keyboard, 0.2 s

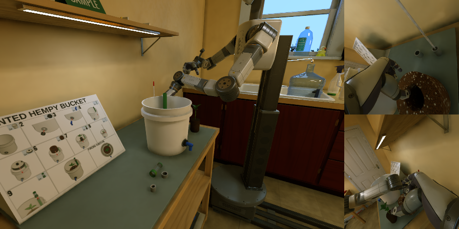R 125 114 1147, 8 46 -88, -97 -18 -19, 55, tips 15 -1 125, 15 94 125, 6 44 74, -10 40 66, -21 39 59. L -43 336 989, 5 98 -20, 97 0 25, 39, tips 15 -9 124, 15 -83 125, 7 -44 74, -10 -41 66, -21 -39 60. Base. Camera 456, 0 34 94, 100 -1 0

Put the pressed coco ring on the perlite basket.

L> f13 x6 thumb 0 -1 0 index 0 3 0
